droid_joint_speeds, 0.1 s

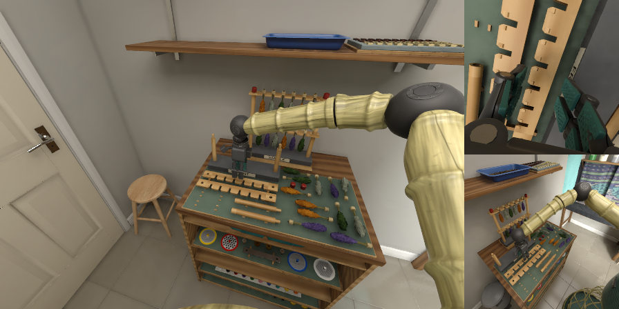R joints 110 11 61 90 112 67 -17, 749 119 86, 0 0 -100, 100 -6 0, 52. Torso joints 644. Camera 135 19 646, 78 17 -60, 21 -98 0

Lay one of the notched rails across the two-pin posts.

[-0.11, -0.02, -0.07, -0.01, -0.09, -0.10, 0.03, 0.53, 0.001]
